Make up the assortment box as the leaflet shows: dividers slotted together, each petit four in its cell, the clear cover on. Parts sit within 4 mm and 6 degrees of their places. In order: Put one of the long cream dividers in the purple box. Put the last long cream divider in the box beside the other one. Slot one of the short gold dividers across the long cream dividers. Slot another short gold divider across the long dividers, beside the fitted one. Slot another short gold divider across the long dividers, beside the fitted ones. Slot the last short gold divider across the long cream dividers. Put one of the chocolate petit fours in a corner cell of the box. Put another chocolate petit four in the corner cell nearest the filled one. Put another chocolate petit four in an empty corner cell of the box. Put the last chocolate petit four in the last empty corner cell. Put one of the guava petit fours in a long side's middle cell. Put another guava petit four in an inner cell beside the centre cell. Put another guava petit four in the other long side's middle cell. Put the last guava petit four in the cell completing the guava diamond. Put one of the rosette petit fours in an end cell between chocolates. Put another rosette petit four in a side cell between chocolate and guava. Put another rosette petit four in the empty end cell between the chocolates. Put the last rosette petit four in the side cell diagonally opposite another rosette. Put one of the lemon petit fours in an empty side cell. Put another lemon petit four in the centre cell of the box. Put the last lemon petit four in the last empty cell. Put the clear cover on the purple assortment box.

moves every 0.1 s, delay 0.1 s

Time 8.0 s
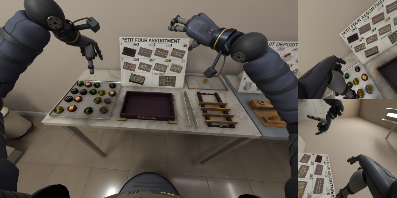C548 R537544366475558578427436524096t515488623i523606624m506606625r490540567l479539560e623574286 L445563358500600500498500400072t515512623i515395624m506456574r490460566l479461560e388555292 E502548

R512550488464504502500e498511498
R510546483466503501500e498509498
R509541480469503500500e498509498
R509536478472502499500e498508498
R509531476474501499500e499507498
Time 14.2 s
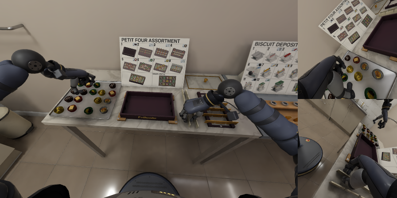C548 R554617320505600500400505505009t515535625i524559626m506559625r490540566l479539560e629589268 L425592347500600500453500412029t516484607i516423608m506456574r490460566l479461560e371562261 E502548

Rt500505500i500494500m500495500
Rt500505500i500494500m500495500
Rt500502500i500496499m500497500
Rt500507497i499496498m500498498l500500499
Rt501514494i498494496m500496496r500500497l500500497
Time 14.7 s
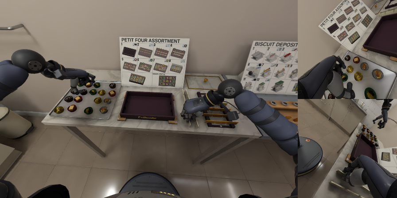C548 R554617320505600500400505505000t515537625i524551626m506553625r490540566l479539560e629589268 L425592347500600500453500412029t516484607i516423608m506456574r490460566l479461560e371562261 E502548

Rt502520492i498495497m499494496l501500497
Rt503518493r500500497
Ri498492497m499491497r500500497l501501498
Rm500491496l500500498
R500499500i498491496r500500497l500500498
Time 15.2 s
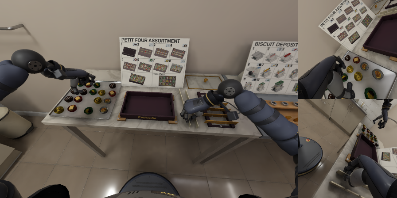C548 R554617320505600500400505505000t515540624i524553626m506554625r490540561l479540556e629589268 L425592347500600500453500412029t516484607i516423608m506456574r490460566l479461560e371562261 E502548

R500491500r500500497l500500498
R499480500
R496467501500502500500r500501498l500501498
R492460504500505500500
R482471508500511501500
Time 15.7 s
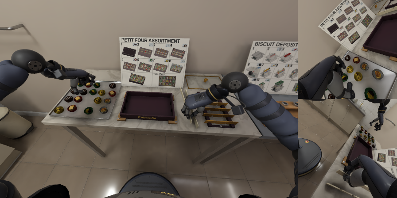C548 R553604321505600500400505509000t515540624i524552625m507554625r490541558l478541553e628585273 L425592347500600500453500412029t516484607i516423608m506456574r490460566l479461560e371562261 E502548

R473487511499516502500r499501499l500501498
R470497513499519502500
R470499514500519502500
R469500513501519501500r500502499
R469500513501519501500
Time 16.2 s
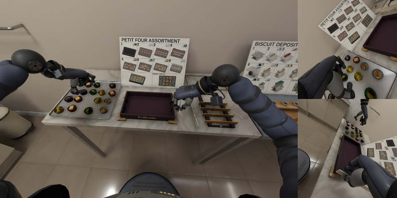C548 R537601328502600498408503540000t515540624i524552625m507554625r490542556l478542551e619588283 L425592347500600500453500412029t516484607i516423608m506456574r490460566l479461560e371562261 E502548

R469500513501519502500
R470499513501519502500
R470499512501519502500
R469500512501519501500
R469500513501519501500
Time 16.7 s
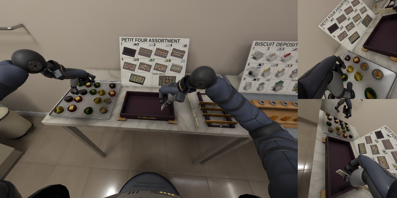C548 R521601334498600499428500569000t515540624i524552625m507554625r490543556l478542551e605590294 L425592347500600500453500412029t516484607i516423608m506456574r490460566l479461560e371562261 E502548

R469499513501519501500
R470499513501519502500
R470499513501518502500
R469500512502518501500
R469499512502519500500
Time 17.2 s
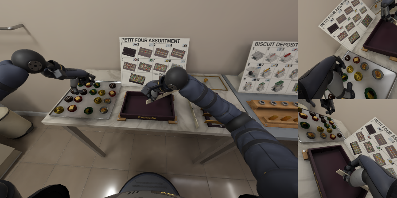C548 R506601340496600500452498588000t515540624i524552625m507554625r490543556l478542551e591592302 L425592347500600500453500412029t516484607i516423608m506456574r490460566l479461560e371562261 E502548

R469499512502519501500e461495514
R469500513501519501500t504516494i498492497e466485516
R469500513501519501500e469475517
R470499513502519500500e468471516
R471499512502517500500e467475512
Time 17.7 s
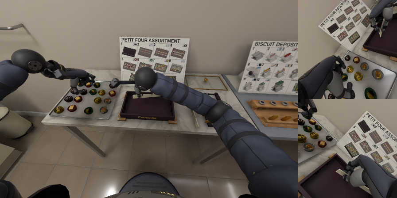C548 R487601348496600505489495599000t516540624i524553626m507554625r490543556l478542551e568582311 L425592347500600500453500412029t516484607i516423608m506456574r490460566l479461560e371562261 E502548

R474501510502516501500e467484507
R482505507501511501500
R490509504501506500500
R497507502
R500503500
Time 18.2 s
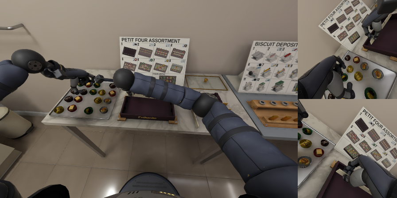C548 R479603351496600507507493600000t516540624i524553626m507554625r490543556l478542551e557579313 L425592347500600500453500412029t516484607i516423608m506456574r490460566l479461560e371562261 E502548

hold
hold
R499502500500501498500
R499503500500501496500e496492502
R498505499e498490503
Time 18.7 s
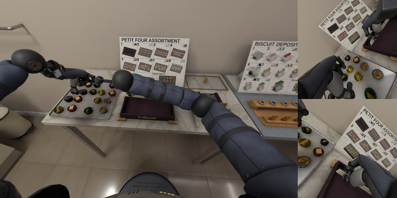C548 R479604351499600508507493599000t516540624i524553626m507554625r490543556l478542551e555578313 L425592347500600500453500412029t516484607i516423608m506456574r490460566l479461560e371562261 E502548

R500506500e502493502
R502505500
R503503500
R501506499500500498500e500498501
R500508500500500495500e496493502
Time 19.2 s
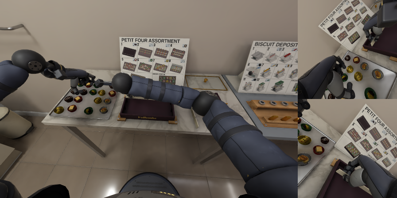C548 R479607351501600508507492599000t516540624i525553626m507554625r490543556l478542551e556576313 L425592347500600500453500412029t516484607i516423608m506456574r490460566l479461560e371562261 E502548

R499507500e496492502
R499505500e499495501
Re500496501
hold
R500500500
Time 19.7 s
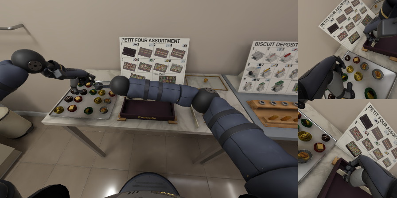C548 R479609351504600508507492599000t516540624i525553626m507554625r490543556l478542551e555573314 L425592347500600500453500412029t516484607i516423608m506456574r490460566l479461560e371562261 E502548

hold
hold
R500503499
R500507499500499499500e500496501
R500510500e503495501
R500510501e502496501
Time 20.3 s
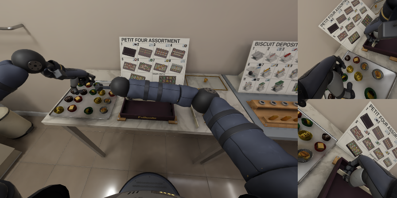C548 R479612351505600508506492599000t516540624i525553626m507554625r490543556l478542551e556572314 L425592347500600500453500412029t516484607i516423608m506456574r490460566l479461560e371562261 E502548

R500510500e501500500
R500508500
R500505500
R500504499
hold
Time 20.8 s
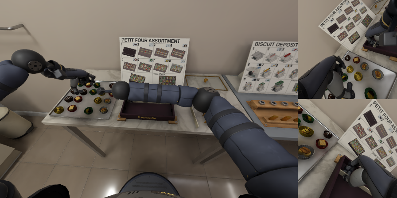C548 R479616351505600508506492599000t516540624i525553626m507553625r490543556l478542551e556573314 L425592347500600500453500412029t516484607i516423608m506456574r490460566l479461560e371562261 E502548

hold
R500502500500500500500
hold
Rt502512496i498493498m499494497
Rt501504499i499498499m500498499
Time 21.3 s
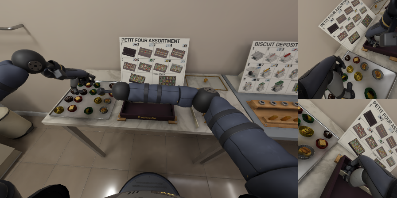C548 R479616351505600508506491599000t516540624i525553626m507554625r490543556l478542551e556573314 L425592347500600500453500412029t516484607i516423608m506456574r490460566l479461560e371562262 E502548

Rt500499500i500501500m500501500
Rt500498500i500502500m500502500
Rt500497500i500503500m500503500
Rt500496500i500504500m500504500
Rt500495500i500506500m500505500r500498504l500498504
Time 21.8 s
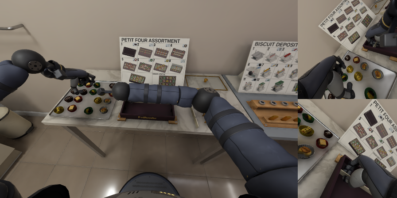C548 R479616351505600508506492599004t516537624i524556626m507556625r490543556l478542551e556573314 L425592347500600500453500412029t516484607i516423608m506456574r490460566l479461560e371562261 E502548

Rr500499503l500499503
Rr500498506l501498505
Rr500500504l501499503
R500498500t499499500r500500504
R501492500r500500502l500500502e500488503
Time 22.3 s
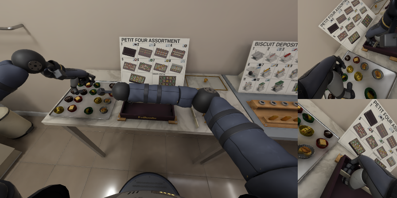C548 R479616351505600508506492599013t516533624i524561626m507561625r490541563l479539556e556573314 L425592347500600500453500412029t516484607i516423608m506456574r490460566l479461560e371562261 E502548

R502483499r500500502e502477505
R506472499500497500500r500500502l500500502e509475505
R513467499500493501500m499501500
R524476498499487501500r500499501l501500502
R532491497499483500500r500499501
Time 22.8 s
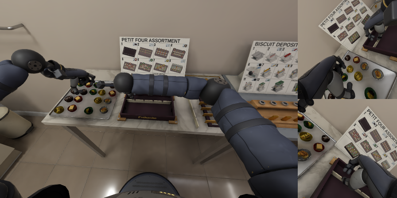C548 R484604351503600508496492600014t515532624i524561626m506561625r490541566l479539559e565563316 L426592347500600500453500412029t516484607i516423608m506456574r490460566l479461560e371562262 E502548

R536499496499481500500
R536501496499480501500
R536500496498480500500
R536500496498480500500
R536500496499480500500
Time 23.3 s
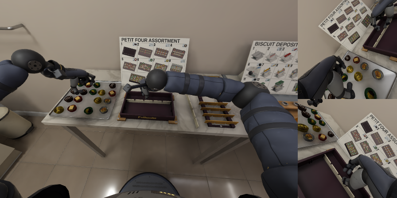C548 R501604349501600507464494593014t515532624i524561626m506562625r490540566l479539560e587564312 L425592347500600500453500412029t516484607i516423608m506456574r490460566l479461560e371562261 E502548

R536500496499480500500
R536500496498480500500
R535500496498480500500
R535500497499481500500
R535499497499481500500
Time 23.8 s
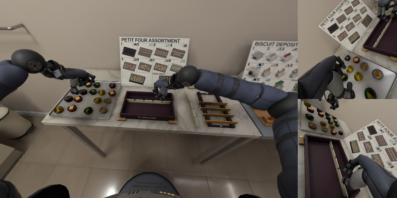C548 R522604347499600505430496572014t515532624i524561626m506562625r490540566l479539560e614564297 L425592347500600500453500412029t516484607i516423608m506456574r490460566l479461560e371562261 E502548

R536500496499480500500
R536500496499480500500
R536500497499480499500
R535500497499480499500
R535500496499479499500
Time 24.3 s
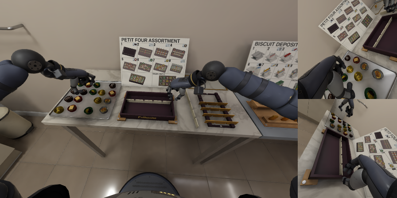C548 R541604345498600503410497542014t515532624i524561626m506562625r490540566l479539560e625564286 L425592347500600500453500412029t516484607i516423608m506456574r490460566l479461560e371562261 E502548

R535500496499479499500
R535501496499480499500
R535502496499481498500
R532507497499482498500e503498496
R526513497499484499500
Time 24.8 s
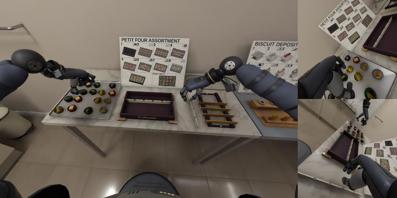C548 R558604344499600501401499511014t515532624i524561626m506562625r490540566l479539560e629565281 L425592347500600500453500412029t516484607i516423608m506456574r490460566l479461560e371562261 E502548

R516517498499491499500
R506518499500497499500
R501511500
R500504500
R500500500500500500500
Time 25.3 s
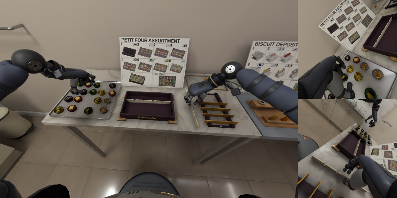C548 R563611343500600500400500499015t515532624i524561626m506562625r490540566l479539560e629566280 L425592347500600500453500412029t516484607i516423608m506456574r490460566l479461560e371562261 E502548

hold
R500501500
R499506500
R499511500
R499512501
R500511501
R500507500
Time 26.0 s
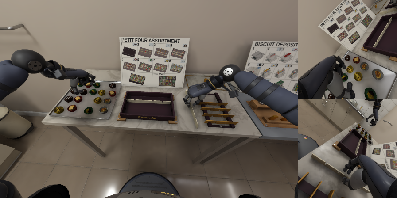C548 R563615343500600500400500500015t515532624i524561626m506562625r490540566l479539560e629568280 L425592347500600500453500412029t516484607i516423608m506456574r490460566l479461560e371562261 E502548

hold
hold
Rt500504500i499494499m500497500
Rm500496500
Rt500505500i500494500m500496500
Rt500504500i500496500m500496500
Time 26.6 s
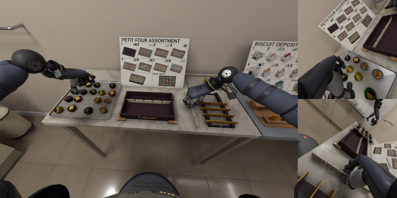C548 R563617343500600500400500500007t515535624i524556625m506559625r490540566l479539560e629568280 L425592347500600500453500412029t516484607i516423608m506456574r490460566l479461560e371562261 E502548

Rt500504500i500495500m500496500
Rt500504500m500496500
Rt500499500i499500500m500496500
Rt500502499i499498499m501500500
Rt501509497i499495498m500498498r500500499l500500499
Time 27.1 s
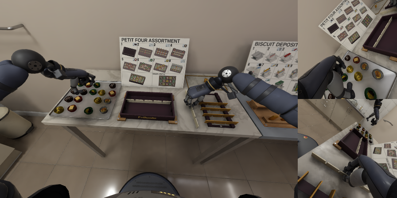C548 R563617343500600500400500500001t515537625i524553626m506553625r490540566l479539560e629568280 L425592347500600500453500412029t516484607i516423608m506456574r490460566l479461560e371562261 E502548

Rt502516494i499492497m500496497r500500497l500500497
Rt502518493i498491496m499493496
Rt502517494i497491497r500500497l501500497
Rr500500497
Rr500500497l501501498
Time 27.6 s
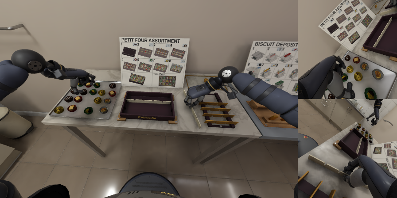C548 R563617343500600500400500500000t515540624i524552626m506554625r490540563l479539556e629568280 L425592347500600500453500412029t516484607i516423608m506456574r490460566l479461560e371562261 E502548

R500499500r500500497l500500498
R500490500
R499479500r500501497l500500498
R496466499500502500500
R492460499499506500500
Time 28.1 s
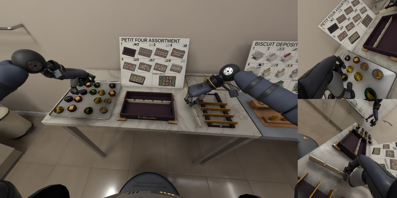C548 R563611343500600500400500500000t514540624i523552626m506554625r490540558l479540553e629566281 L425592347500600500453500412029t516484607i516423608m506456574r490460566l479461560e371562261 E502548

R485471498499512501500r499501498l500501499
R479489498500517501500e503492497
R476499498500519501500
R475500498500519501500r500502499l500501499
R475500497500519501500
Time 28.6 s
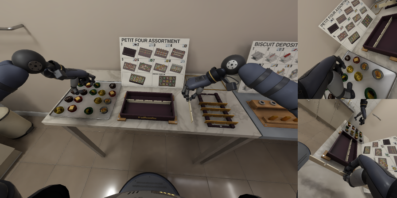C548 R554602342499600500403499523000t514540624i523552626m506554625r490541556l478541552e630563280 L425592347500600500453500412029t516484607i516423608m506456574r490460566l479461560e371562261 E502548

R475500497500520501500
R475500497500520502500
R475500498500519502500
R476500498500519501500
R475500498500520501500
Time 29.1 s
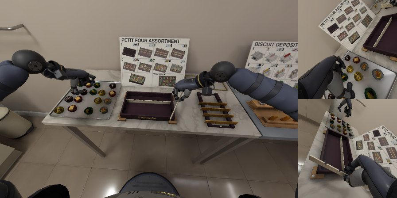C548 R540602341497600500419497558000t514540624i523552626m506554625r490543556l478542551e627562284 L425592347500600500453500412029t516484607i516423608m506456574r490460566l479461560e371562261 E502548

R475500497500520501500
R475500497500520501500e484499519
R475499497501520501500e483499520
R475499498501520501500
R475500498500520501500
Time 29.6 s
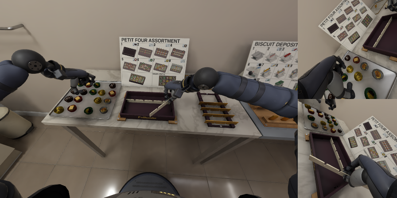C548 R527601339496600502445496583000t514540624i523552626m506554625r490543556l478542551e618562294 L425592347500600500453500412029t516484607i516423608m506456574r490460566l479461560e371562261 E502548

R475501497500519501500
R475500497501519501500
R475500497501520501500
R475500497500520501500
R475501497500519500500
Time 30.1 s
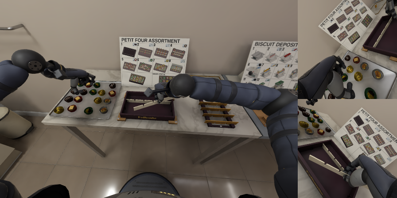C548 R515601338495600505474494596000t514540624i523552626m506554625r490543556l478542551e604564304 L425592347500600500453500412029t516484607i516423608m506456574r490460566l479461560e371562261 E502548

R476500497501518500500e460499519
R479501498501517500500e463499515
R485506499501512500500e473503509
R492510499500507500500e484507504
R497508499e494503502
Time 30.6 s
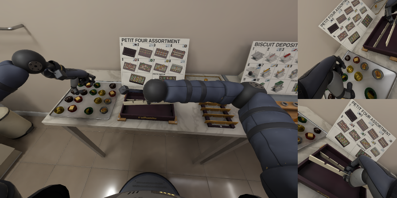C548 R503604337496600507506493600000t514540624i523552626m506554625r490543556l478542551e584566313 L426592347500600500453500412029t516484607i516423608m506456574r490460566l479461560e371562261 E502548

Re498500501
hold
hold
R501501500501503502500
R501503500501506505500
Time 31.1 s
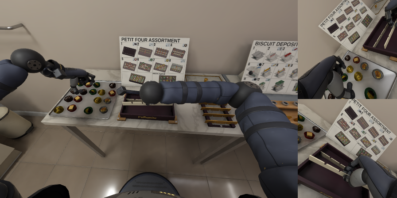C548 R502604337496600507508493599000t514540624i523552626m506554625r490543556l478542551e583566313 L425591347500600500453500412029t516484607i516423608m506456574r490460566l479461560e371562262 E502548

R501505500501505504500
R500506500
R501505500
R502503500
R502504500499500497500
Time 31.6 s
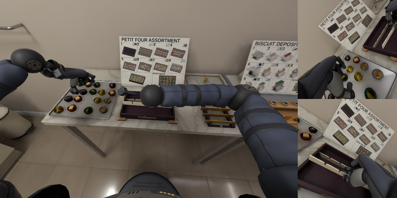C548 R503607337492599509514492599000t514540624i523552626m506554625r490543556l478542551e584568312 L426591347500600500453500412029t516484607i516423608m506456574r490460566l479461560e371562262 E502548

R500505499499500495500
R499505500
R499504500
hold
hold
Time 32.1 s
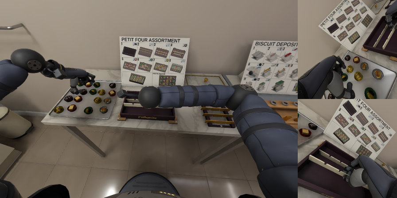C548 R503609337496600508513493599000t514540624i523552626m506554625r490543556l478542551e582568313 L426591347500600500453500412029t516484607i516423608m506456574r490460566l479461560e371562262 E502548

hold
hold
R500503500
R500507500
R500510500
R500510500
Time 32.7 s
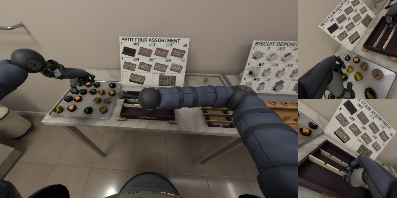C548 R503611337496600508513493599000t514540624i523552626m506554625r490543556l478542551e582570313 L425591347500600500453500412029t516484607i516423608m506456574r490460566l479461560e371562262 E502548

R500510500
R500508500t502515494m500493497
R500506500
R500504500
hold
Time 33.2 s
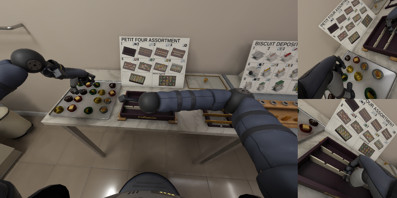C548 R503615337496600508513493599000t514540624i523552626m507554625r490543556l478542551e582572312 L425591347500600500453500412029t516484607i516423608m506456574r490460566l479461560e371562262 E502548

hold
Rt501508497i499496498m499497498
Rt500499500i500499500m500499500
Rt500499500i500502500m500502500
Rt500498500i500503500m500503500
Rt500497500i500505500m500504500
Rt500494500i500509500m500506500r500499502l500499501
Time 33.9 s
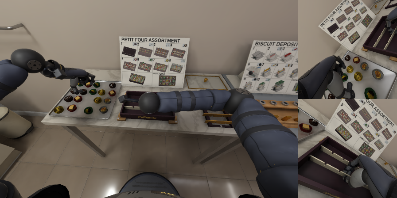C548 R503615337496600508513493599003t514537624i523554626m506556625r490543556l478542551e582572312 L425591347500600500453500412029t516484607i516423608m506456574r490460566l479461560e371562262 E502548

Rt501496500i500507499r500497503l501497503
Rr500499505l501498505
Ri500501500m500501501r500499504l500499503
Rl500500502
R500496500r500500502l500500502
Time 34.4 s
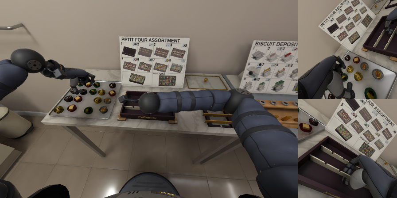C548 R503616337496600508513493599014t515533624i523562625m506562625r490541561l478539555e582572312 L425591347500600500453500412029t516484607i516423608m506456574r490460566l479461560e371562262 E502548

R501488500r500500502
R504478499r500500502l501500502e504485502
R511469497r500500502l501500502
R524472494500499500500r500500502
R540486491499499499500r500500502l500500501
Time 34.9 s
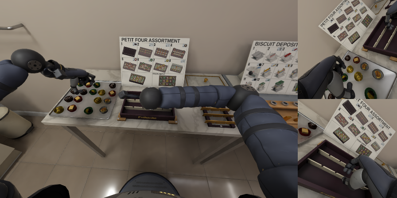C548 R506606336496600508513492599014t515533624i523562625m506562626r490541564l479539559e587566312 L426592347500600500453500412029t516484607i516423608m506456574r490460566l479461560e371562261 E502548

R551496489498499499500l500500501
R554500488498499500500e554496472
R553500487498498499500e554494467
R552500488e552494462
R552500488499499499500e551494456
